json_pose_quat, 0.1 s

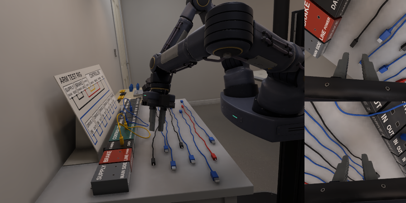R 487 -190 109, 22 -27 -94, 78 -52 34, 25. L 501 170 112, 19 31 -93, -84 -45 -32, 25. Base. Camera 505 812 371, 0 -97 -25, -99 2 -10
{"right": {"position": [0.487, -0.190, 0.109], "rotation": [0.175, 0.872, 0.457, 0.035], "gripper": 0.025}, "left": {"position": [0.501, 0.170, 0.112], "rotation": [0.185, -0.851, 0.492, -0.006], "gripper": 0.025}, "base": [0.000, 0.000, 0.000]}

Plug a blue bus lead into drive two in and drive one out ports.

{"right": {"position": [0.485, -0.196, 0.109], "rotation": [0.177, 0.869, 0.462, 0.027]}, "left": {"position": [0.502, 0.170, 0.112], "rotation": [0.186, -0.851, 0.491, -0.007]}}
